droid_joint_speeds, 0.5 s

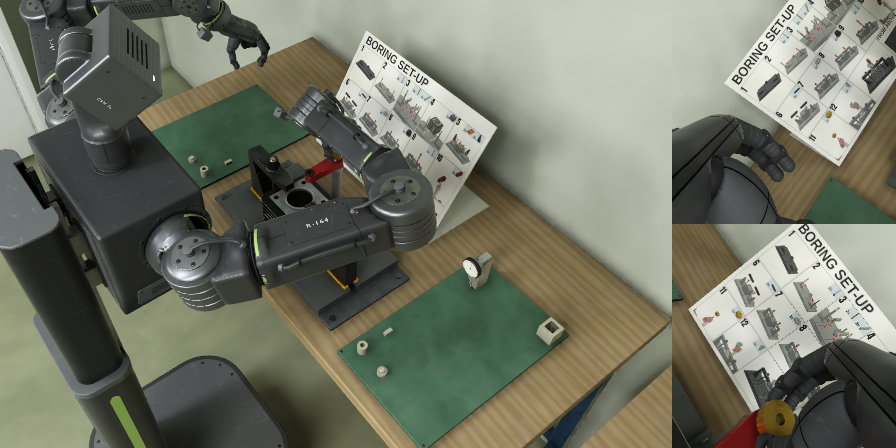R joints 102 29 -98 117 64 -71 75, 480 -3 211, -1 0 -100, 94 34 -1, 23, tips 13 21 104, 20 55 105, 6 57 105, -9 36 47, -18 35 43. L joints 113 80 -100 121 86 -64 23, 469 296 260, 0 0 -100, -94 35 0, 39, tips 13 -13 105, 20 -65 105, 6 -65 106, -8 -34 55, -18 -32 50. Torso joints 709. Base. Camera -138 -800 1162, 40 51 -76, 79 -61 0

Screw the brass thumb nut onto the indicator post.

[0.32, -0.07, -0.33, 0.01, 0.14, 0.27, 0.16, 0.65, -0.002, -0.021, 0.003, 0.002, 0.016, 0.002, 0.001, 0.017, 0.002, 0.000, 0.000, 0.000, 0.000, 0.000, 0.000, 0.00, 0.00, 0.00, 0.00, 0.00, 0.00, 0.00, 0.51, 0.000, 0.000, 0.000, 0.000, 0.000, 0.000, 0.000, 0.000, 0.000, 0.000, 0.000, 0.000, 0.000, 0.000, 0.000, 0.001, 0.000, 0.000, 0.000]
